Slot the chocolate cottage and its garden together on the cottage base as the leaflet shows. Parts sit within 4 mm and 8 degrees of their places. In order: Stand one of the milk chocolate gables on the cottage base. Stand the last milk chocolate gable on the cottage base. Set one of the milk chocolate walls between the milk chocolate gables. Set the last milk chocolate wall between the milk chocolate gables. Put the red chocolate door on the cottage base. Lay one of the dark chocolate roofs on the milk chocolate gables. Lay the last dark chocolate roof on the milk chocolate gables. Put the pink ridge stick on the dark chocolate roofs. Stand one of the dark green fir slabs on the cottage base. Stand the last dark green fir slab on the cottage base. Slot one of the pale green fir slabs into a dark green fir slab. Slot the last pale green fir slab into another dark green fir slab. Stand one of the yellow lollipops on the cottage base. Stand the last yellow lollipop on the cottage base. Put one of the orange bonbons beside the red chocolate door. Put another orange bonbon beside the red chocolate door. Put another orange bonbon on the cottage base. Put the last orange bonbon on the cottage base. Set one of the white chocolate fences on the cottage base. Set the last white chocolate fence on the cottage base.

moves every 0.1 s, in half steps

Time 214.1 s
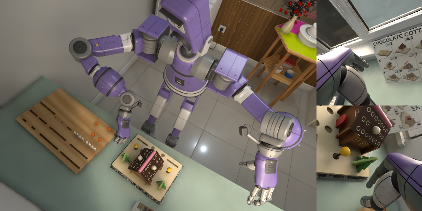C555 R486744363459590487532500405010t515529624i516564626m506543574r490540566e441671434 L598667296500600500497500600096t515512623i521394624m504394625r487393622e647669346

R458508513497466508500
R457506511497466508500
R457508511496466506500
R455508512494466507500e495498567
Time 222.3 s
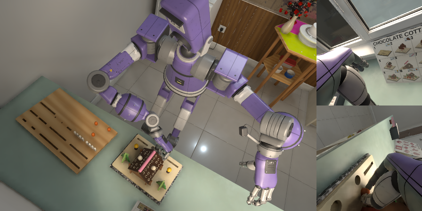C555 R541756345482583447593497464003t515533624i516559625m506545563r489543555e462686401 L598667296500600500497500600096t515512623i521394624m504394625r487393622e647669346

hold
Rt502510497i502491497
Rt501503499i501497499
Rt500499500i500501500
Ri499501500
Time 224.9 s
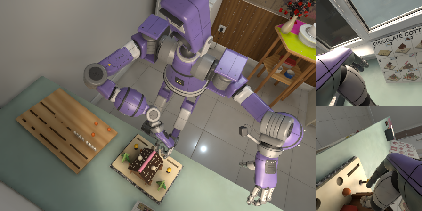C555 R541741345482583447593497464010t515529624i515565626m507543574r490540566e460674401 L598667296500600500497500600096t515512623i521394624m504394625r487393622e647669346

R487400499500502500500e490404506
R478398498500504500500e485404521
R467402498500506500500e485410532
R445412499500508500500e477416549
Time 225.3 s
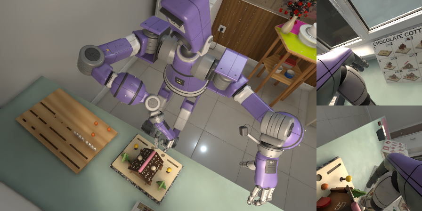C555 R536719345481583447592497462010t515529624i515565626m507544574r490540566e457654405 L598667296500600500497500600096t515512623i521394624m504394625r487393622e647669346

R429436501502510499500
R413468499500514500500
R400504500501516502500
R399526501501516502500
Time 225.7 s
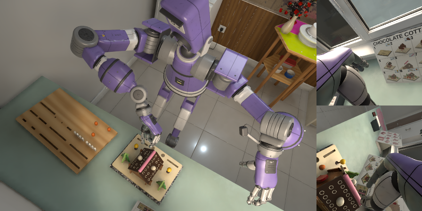C555 R517712345476583450588497453010t515529624i515565626m507544574r490540566e449647419 L598667296500600500497500600096t515512623i521394624m504394625r487393622e647669346

R400536504501516502500e468520559
R403540512501516502500e470522560
R404540518499516503500e472526563
R409540526499516503500
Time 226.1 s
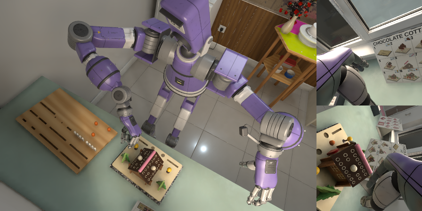C555 R496720347469583453582498443010t515529624i515565626m507544574r490540566e442652432 L598667296500600500497500600096t515512623i521394624m504394625r487393622e647669346

R409542535501516502500
R412542545501516502500
R419540551501516502500
R424542557501516502500
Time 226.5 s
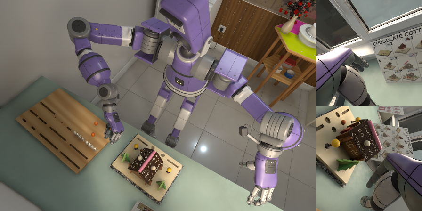C555 R476729356463582457575499434010t515529624i515565626m507544574r490540566e438659449 L598667296500600500497500600096t515512623i521394624m504394625r487393622e647669345

R427544560501516502500
R430550561501516502500
R433554558501516502500e509544574
R446558548501514502500e509536553
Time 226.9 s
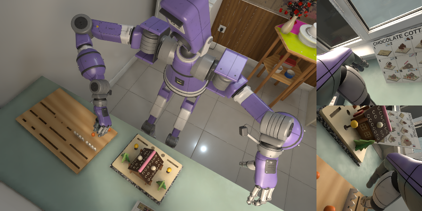C555 R462738367458582461568500426010t515529624i515565626m507544574r490540566e438667466 L598667296500600500497500600096t515512623i521394624m504394625r487393622e647669346

R459560536500510500500e507526532
R478548520
R490534508500502500500
R496516502
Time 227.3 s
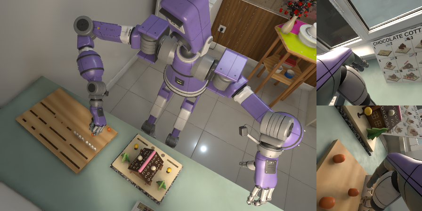C555 R455750374456582464563500422010t515529624i515565626m507544574r490540566e439672470 L598667296500600500497500600096t515512623i521394624m504394625r487393622e647669346

R500504500
hold
hold
R500512500
R500524500
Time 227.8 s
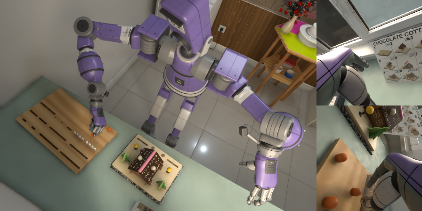C555 R454752374456582464563500422010t515529624i515565626m507544574r490540566e439673470 L598667296500600500497500600096t515512623i521394624m504394625r487393622e647669346

R499526498
R500524500
R502514499
hold
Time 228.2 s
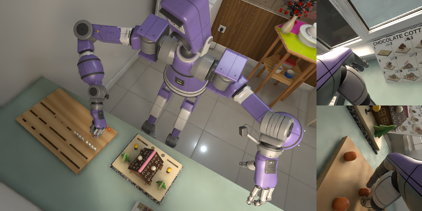C555 R455756374456582464563500422010t515529624i515565626m507544574r490540566e439675468 L598667296500600500497500600096t515512623i521394624m504394625r487393622e647669346

R500500500
Rt500503500i500496500
Rt500505500i500494500
Ri500494500
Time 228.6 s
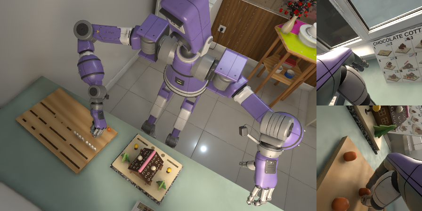C555 R455756374456582464563500422005t515532624i515561626m507544574r490540566e439675468 L598667296500600500497500600096t515512623i521394624m504394625r487393622e647669346

Rt500504500i501494500
Ri501496499
Rt501508498i502492497m500500498r500500498
Rt501513495i502488495m500500497r500500497
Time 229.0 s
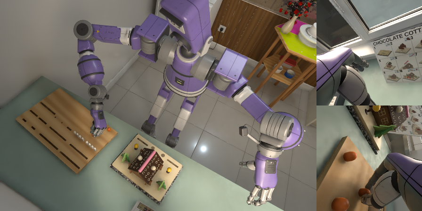C555 R455756374456582464563500422003t515533625i516559626m507544573r490540565e439675468 L598667296500600500497500600096t515512623i521394624m504394625r487393622e647669346

Ri502488495m500500497r500500497
Rt502514496i502487496m500500497r500500497
R500496500m500500497r500500497
R500490500m500500497r500500497
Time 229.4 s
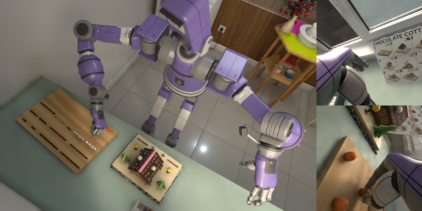C555 R455756374456582464563500422002t515534624i517559626m507544569r490540561e439675468 L598667296500600500497500600096t515512623i521394624m504394625r487393622e647669346

R499488498i501486495m500500497r500501497
R500490500
R500496500501500502500m500500497r500501498
hold
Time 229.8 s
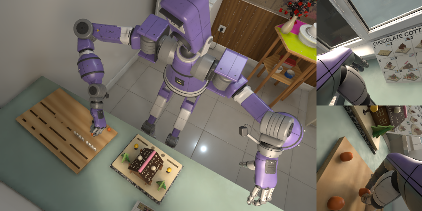C555 R454754374455582464563500422003t515534624i516559626m507544565r490541558e439674469 L598667296500600500497500600096t515512623i521394624m504394625r487393622e647669346

Rm500501497r500501498
hold
R500498500
R500484500
R504468498
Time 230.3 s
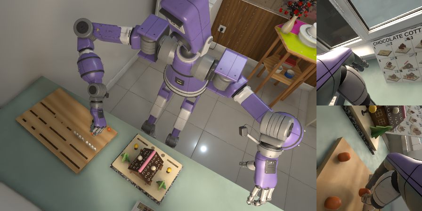C555 R455752374455582464563500422003t515534624i516559626m507545563r490542556e439673469 L598667296500600500497500600096t515512623i521394624m504394625r487393622e647669346

R510448492499496498500
R519430483499490498500
R535428468502482499500
R552434453502474499500
